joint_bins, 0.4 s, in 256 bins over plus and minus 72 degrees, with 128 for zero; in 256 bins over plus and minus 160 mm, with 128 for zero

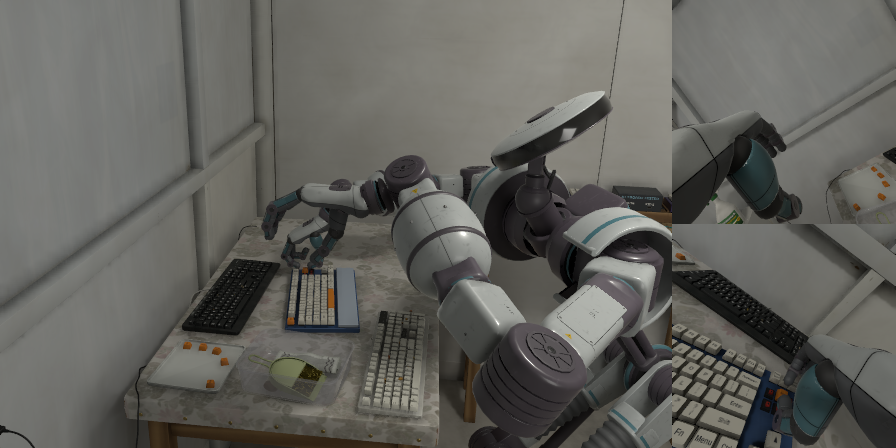R joints -27 66 61 119 59 -60 35, 518 -653 33, 0 0 -100, 93 -36 0, 8, tips 24 38 133, 26 78 135, 9 54 93. L joints 128 43 -66 132 45 -81 67, 677 -2 384, 49 -19 -85, -80 30 -52, 77, tips 21 -9 153, 30 -107 154, 6 -107 154. Torso joints 284. Base. Camera 925 1209 873, -25 -91 -34, -97 26 1

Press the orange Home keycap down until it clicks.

128 128 129 128 129 127 127 17 128 128 128 128 128 128 128 128 128 128 128 128 128 128 128 128 167 128 128 128 128 128 128 128 128 128 128 128 128 128
